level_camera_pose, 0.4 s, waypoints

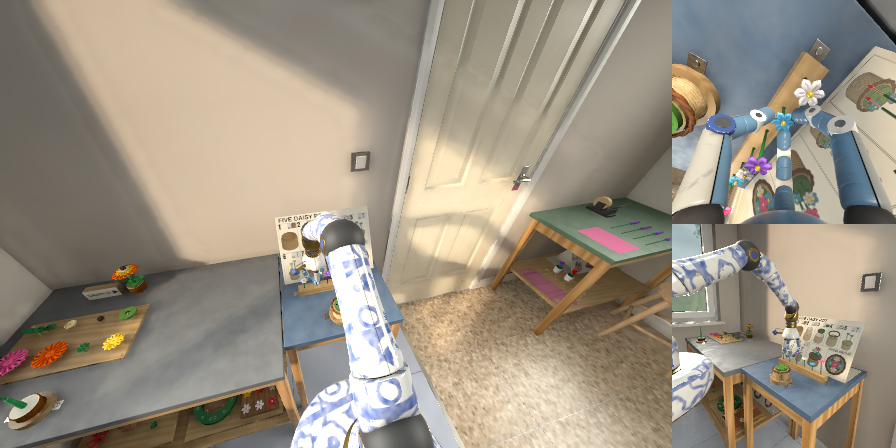R -87 739 622, 0 100 0, -29 0 96, 24, tips 0 -21 146, 17 10 146, -17 10 146. Base. Camera 811, 0 59 81, 100 0 0
R478685406500600500471500596024t500500500i500500500m500500500 B500500500

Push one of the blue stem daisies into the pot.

R479670405500600500471500596009t500507497i491495496m510495495
